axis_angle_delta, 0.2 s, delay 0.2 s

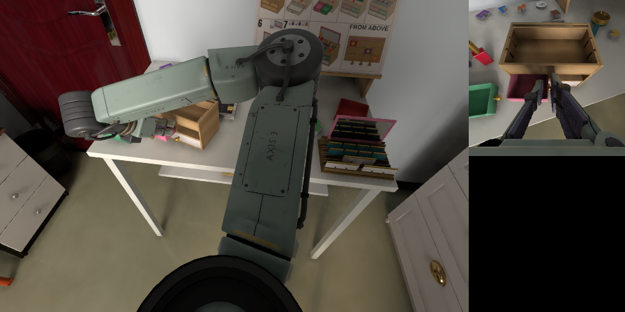R 733 107 97, 58 -40 -71, -57 -82 0, 13. Base. Camera 232 -12 543, 63 -10 -77, -16 -99 0

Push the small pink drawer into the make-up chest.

position: -2.2 5.5 0.2; rotation: 0.08 0.03 -1.00 0.4; gripper: 4.0
base: 0.0 0.0 0.0
